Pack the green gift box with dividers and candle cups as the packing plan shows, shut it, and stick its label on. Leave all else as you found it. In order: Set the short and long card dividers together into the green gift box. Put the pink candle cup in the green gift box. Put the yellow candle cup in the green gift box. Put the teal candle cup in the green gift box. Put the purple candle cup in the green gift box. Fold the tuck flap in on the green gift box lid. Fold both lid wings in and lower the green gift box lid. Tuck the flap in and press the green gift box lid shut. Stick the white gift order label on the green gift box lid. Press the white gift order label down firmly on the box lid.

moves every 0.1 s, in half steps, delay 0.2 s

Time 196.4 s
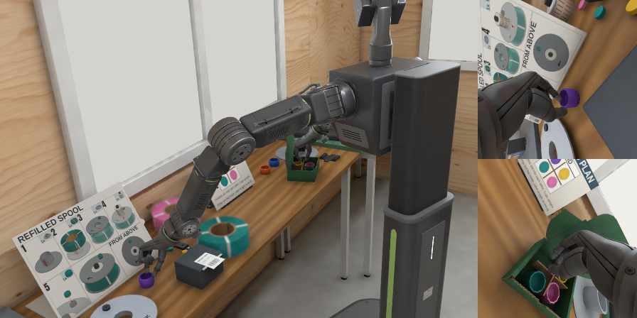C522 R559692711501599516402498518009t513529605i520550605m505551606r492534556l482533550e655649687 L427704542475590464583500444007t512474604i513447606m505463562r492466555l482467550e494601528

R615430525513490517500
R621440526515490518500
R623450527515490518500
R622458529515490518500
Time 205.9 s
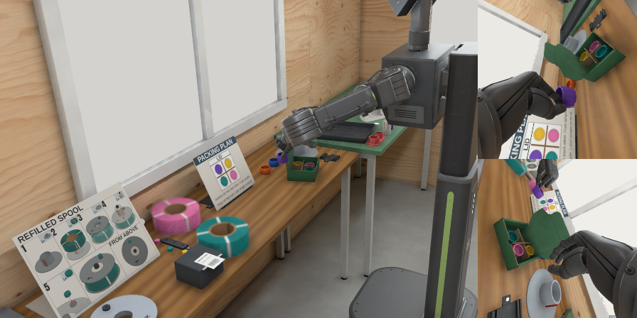C522 R588671738465591522409473469009t513529605i520550605m505551606r492534556l482533550e698636754 L535675679463591517498518402000t513469604i514457605m505462554r491464548l482465544e544612579

B484444541
B484439545
B484438547
B484439547
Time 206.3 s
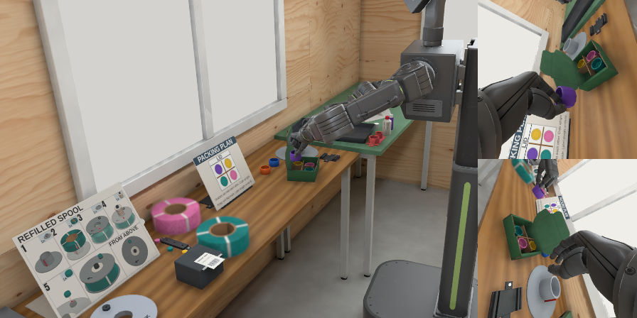C522 R596671745462591518413472459009t513529605i520550605m505551606r492534556l482533550e701636771 L549675681461591513508517402000t513469604i514457605m505462554r491464548l482465544e567612582

B484442544
B486447539
B488455533
B490465527
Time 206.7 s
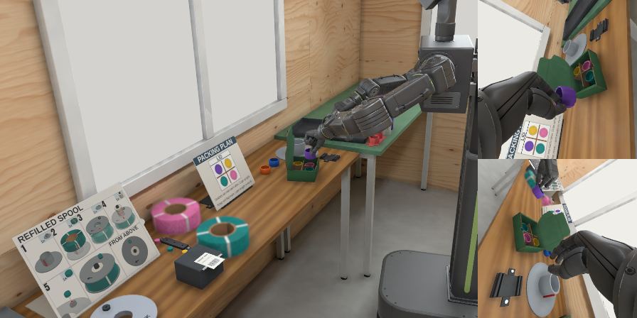C522 R602671754460591512419472448009t513529605i520550605m505551606r492534556l482533550e702636794 L564675684459591507522517404000t513469604i514457605m505462554r491464548l482465544e596612588

B493476518
B496489509
hold
hold
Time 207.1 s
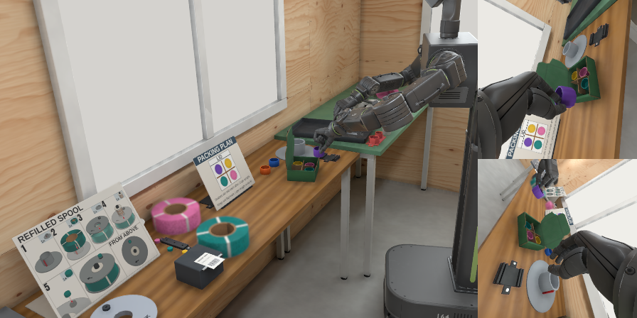C522 R604671760459591509423472442009t513529605i520550605m505551606r492534556l482533550e702637809 L572675687459591504529517406000t513469604i514457605m505462554r491464548l482465544e613612594

hold
R503500502
hold
hold
